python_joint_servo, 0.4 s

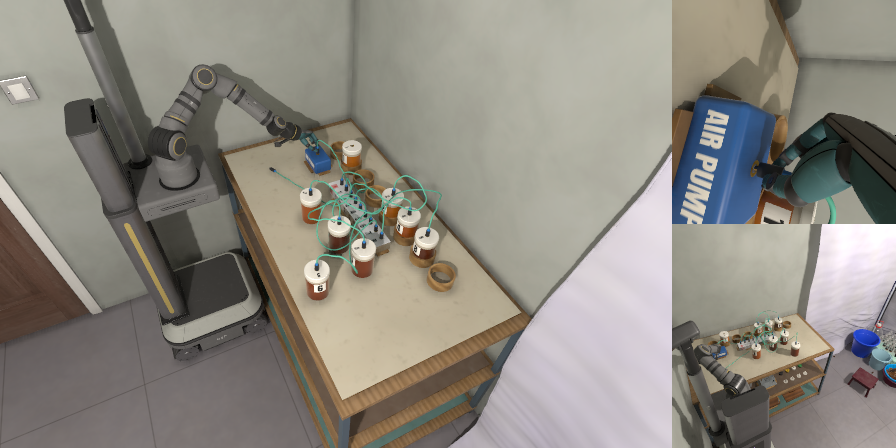R joints -41 54 -47 103 -30 -24 6, 623 -2 94, 44 -53 -72, 77 64 0, 1, tips 14 30 104, 13 49 106, 6 38 53. Torso joints 566. Base. Camera 58 -1353 1187, 30 61 -73, 90 -43 0
arm.servo_j([-0.724, 0.948, -0.820, 1.799, -0.516, -0.419, 0.106])
arm.gripper.move(0.001)
arm.move_thumb(0.014, 0.030, 0.104)
arm.move_index(0.013, 0.049, 0.106)
arm.move_middle(0.006, 0.038, 0.053)
torso.move(0.566)
base.move(0.000, 0.000, 0.000)

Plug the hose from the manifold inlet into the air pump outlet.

arm.servo_j([-0.720, 0.992, -0.817, 1.792, -0.483, -0.440, 0.098])
arm.gripper.move(0.000)
arm.move_thumb(0.018, 0.056, 0.092)
arm.move_index(0.018, 0.023, 0.092)
